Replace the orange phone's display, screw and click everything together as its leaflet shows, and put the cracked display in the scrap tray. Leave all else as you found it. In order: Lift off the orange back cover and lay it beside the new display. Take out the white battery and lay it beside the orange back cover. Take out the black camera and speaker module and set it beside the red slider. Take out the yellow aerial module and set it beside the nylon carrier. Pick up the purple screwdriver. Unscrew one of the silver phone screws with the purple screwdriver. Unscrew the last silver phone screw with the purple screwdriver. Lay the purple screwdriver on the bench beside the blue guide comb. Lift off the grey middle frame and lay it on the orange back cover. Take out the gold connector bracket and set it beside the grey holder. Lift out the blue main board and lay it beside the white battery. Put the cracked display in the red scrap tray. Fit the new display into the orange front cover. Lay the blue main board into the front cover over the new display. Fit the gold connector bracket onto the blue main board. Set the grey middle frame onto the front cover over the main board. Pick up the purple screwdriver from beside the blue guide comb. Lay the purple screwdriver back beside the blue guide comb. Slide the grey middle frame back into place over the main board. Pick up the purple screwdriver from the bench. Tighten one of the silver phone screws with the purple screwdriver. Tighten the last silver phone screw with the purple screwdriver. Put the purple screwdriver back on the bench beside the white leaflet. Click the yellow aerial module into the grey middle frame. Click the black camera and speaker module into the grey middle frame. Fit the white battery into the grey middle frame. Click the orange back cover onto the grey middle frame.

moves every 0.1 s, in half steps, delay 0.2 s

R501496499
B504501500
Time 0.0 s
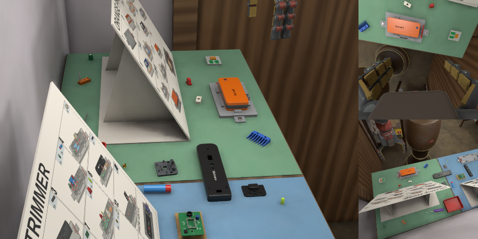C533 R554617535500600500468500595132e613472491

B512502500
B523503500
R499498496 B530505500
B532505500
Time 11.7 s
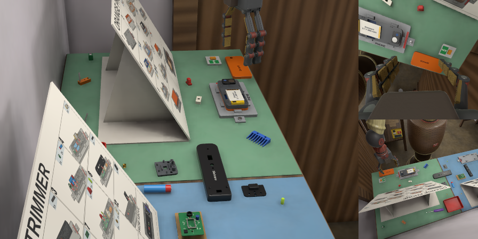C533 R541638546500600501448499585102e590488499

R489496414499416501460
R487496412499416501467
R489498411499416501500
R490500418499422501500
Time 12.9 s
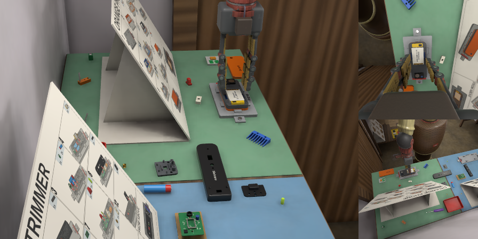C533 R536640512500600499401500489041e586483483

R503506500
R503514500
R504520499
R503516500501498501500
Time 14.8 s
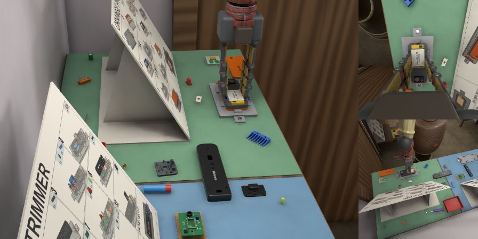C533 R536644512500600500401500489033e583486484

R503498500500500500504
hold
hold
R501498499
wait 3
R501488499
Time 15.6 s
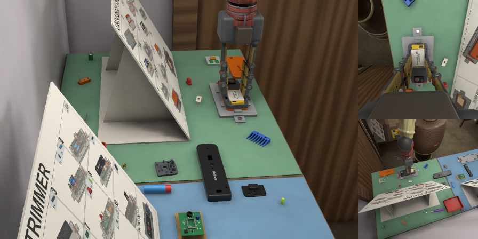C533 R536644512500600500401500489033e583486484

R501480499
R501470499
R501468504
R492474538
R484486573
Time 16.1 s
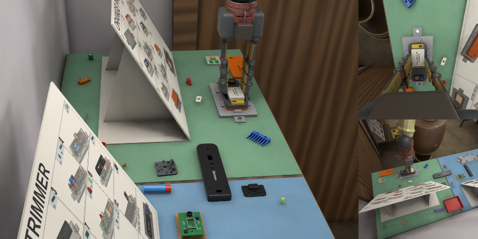C533 R536642512500600500401500489033e585484483

R478494599499502499500
R475496601
R477494597
R478494593
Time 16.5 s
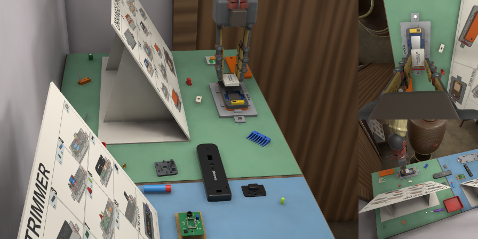C533 R532639527500600499401500489033e584488492

R481500590
R483512583
R489536555
R495552524
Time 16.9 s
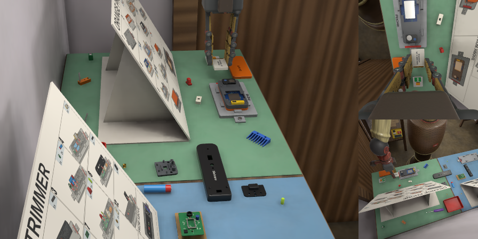C533 R528639547500600499401500489033e582495502

R501546501
R501524496
R504508496
R503504497501500501510
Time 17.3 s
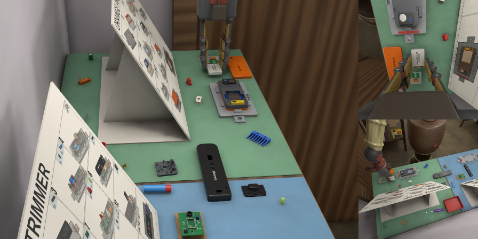C533 R526648552501600500401500489033e579501505

R503502500500500500509
R501500499
hold
hold
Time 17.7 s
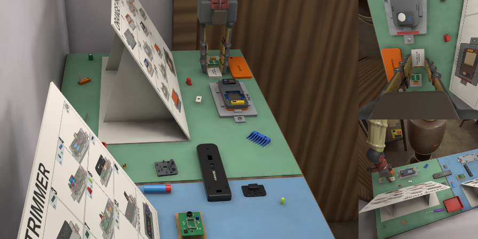C533 R526649552500600500401500489033e579501506

hold
hold
hold
R501468499
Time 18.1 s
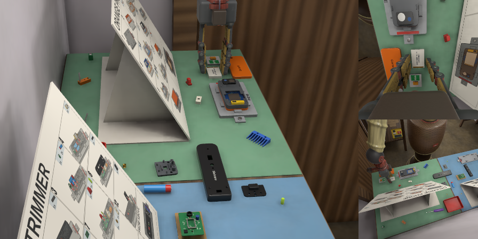C533 R526650552500600500401500489042e579502506

R504442496501500501497
R509432480
R518448455500500500500
R522470434
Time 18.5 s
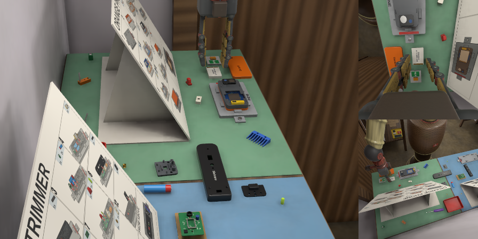C533 R527643551500600500401500489042e581498504

R527488424
R530498419
R528498423
R519502448499498499500
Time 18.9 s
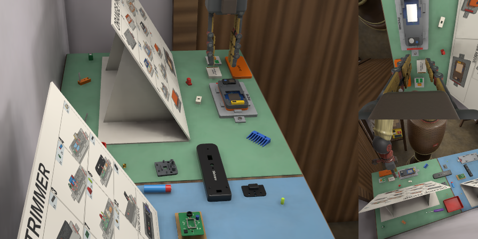C533 R531638538500600501401500489039e584490496

R510506479
hold
R501502501499500501500
hold
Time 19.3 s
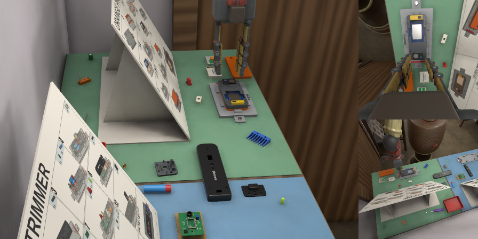C533 R534640529501600500401501489039e585487491

hold
hold
R504504499500502500500
R506514500
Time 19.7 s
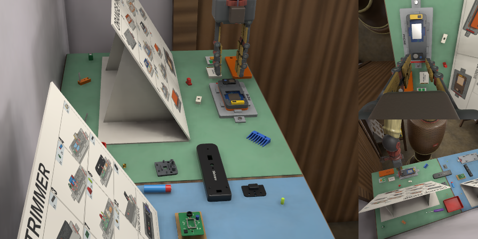C533 R534640529500600500401500489039e585487491

R506520500500502500500
R503516500
R501510499
R501506499
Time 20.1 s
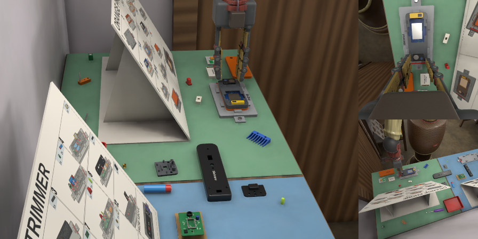C533 R534643530500600500401500490039e584489493

hold
hold
R504498499500500500485
hold
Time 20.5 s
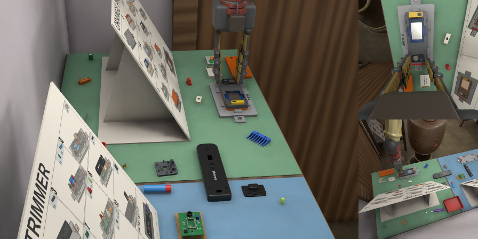C533 R534644529500600500401500490039e583490493

hold
hold
hold
hold
hold
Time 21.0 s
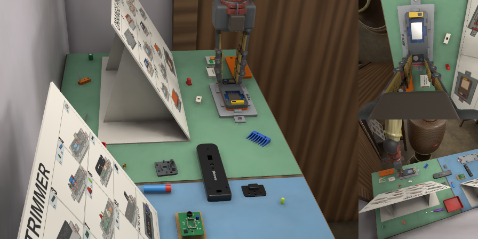C533 R534644530500600500401500490031e584490493

hold
R501498499500500500490
hold
hold
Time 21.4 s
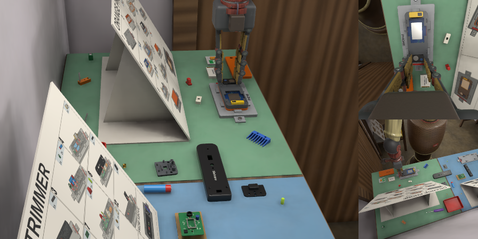C533 R534644530500600500401500490031e584490493

hold
hold
hold
hold
R503500497
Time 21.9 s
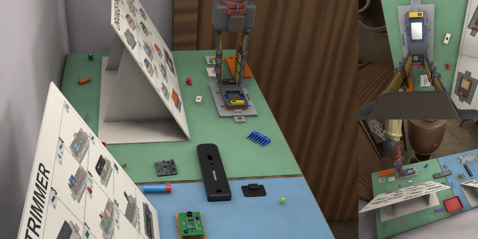C533 R534644529500600500401500490031e583490493

hold
R503500497506500500500
R503500497508500500500
R503500497511500500500
R503498497511500500500
hold
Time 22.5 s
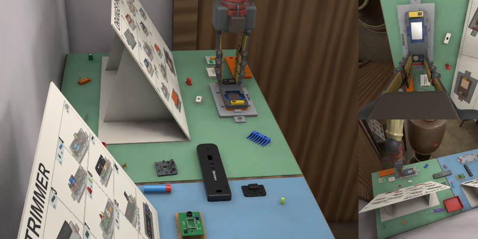C533 R534644529500600504400500490031e583489491

R503500497504500501500
hold
hold
R503492497
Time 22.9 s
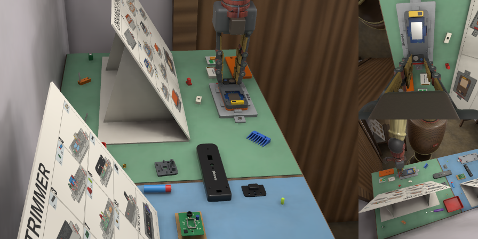C533 R534644529500600508400500490031e583489490

R504486499500500500500
R503476500492500500500
R500470503484500498500
R500476503486500500500
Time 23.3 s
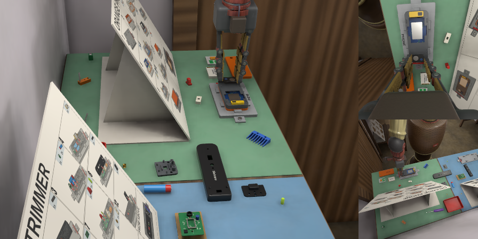C533 R534642529500600506400500490031e585488490

hold
hold
R501494499
hold
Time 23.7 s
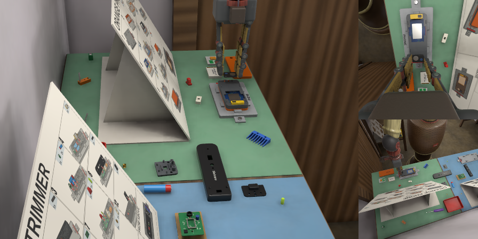C533 R534640529500600500400500490031e585487492

hold
R461494494
R420492486
R397498482
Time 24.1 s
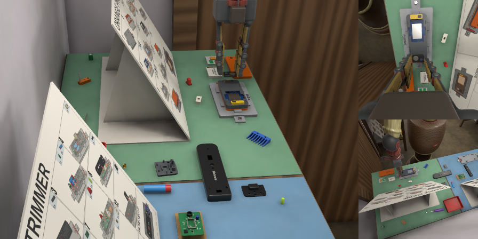C533 R534640529500600500400500490031e586487492

R410512484
R445536489
R479552495
R501546499
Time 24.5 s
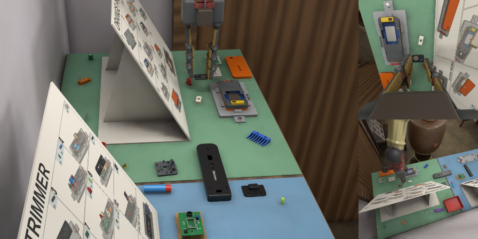C533 R515641526501600500400501490031e576493490

R504526501
R503510500
R504506499500500500510
R503500497500500500508
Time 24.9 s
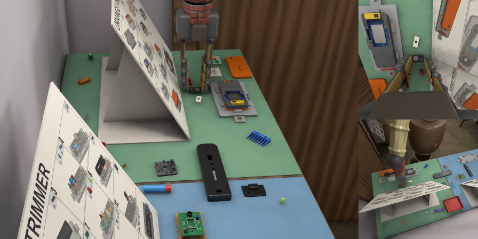C533 R513650526500600500400500490031e571500492

R501498499
hold
hold
R504498499500500500497
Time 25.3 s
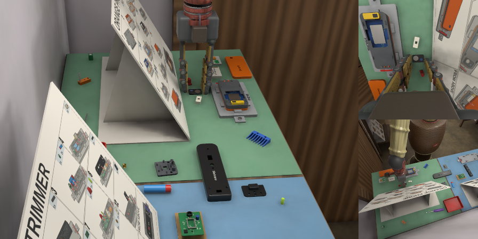C533 R513650526500600500400500490039e571500492

R504498499500500500490
hold
R503498500500500500506
hold
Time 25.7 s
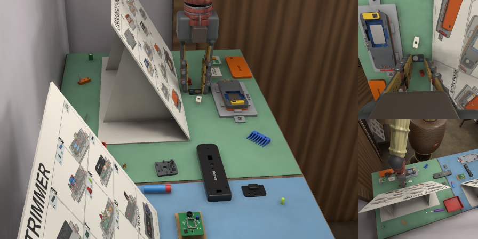C533 R513650526500600500400500490031e571500492

hold
hold
hold
hold
hold
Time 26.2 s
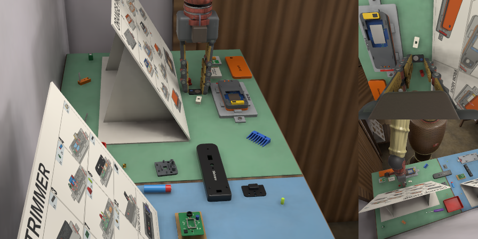C533 R513650526500600500400500490036e571500492

R501470499
R504442496500500500497
R516428482
R536442462
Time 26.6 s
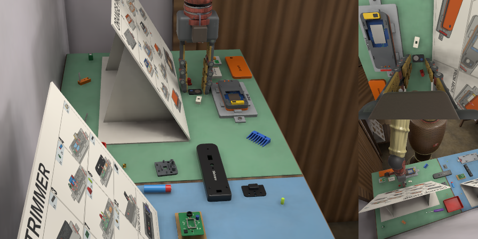C533 R514649526500600500400500490039e572499492

R552466444
R559486435
R565498429
R565498429
